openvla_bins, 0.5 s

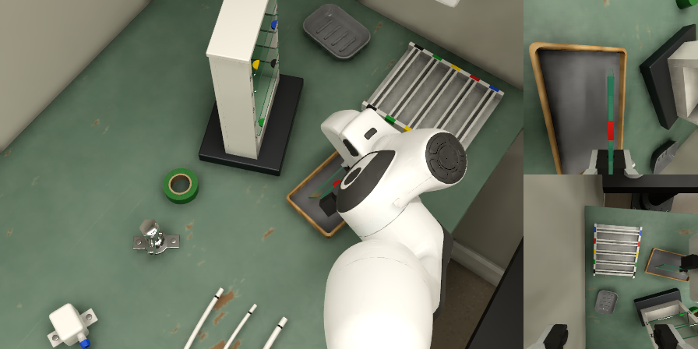R 303 -293 1068, 4 44 90, -54 77 -35, 80. L 152 -10 1213, -32 4 95, -61 -77 -17, 4. Camera 1170, -4 -44 -90

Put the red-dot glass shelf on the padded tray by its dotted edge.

128 128 128 128 128 128 255 120 128 148 128 127 129 126
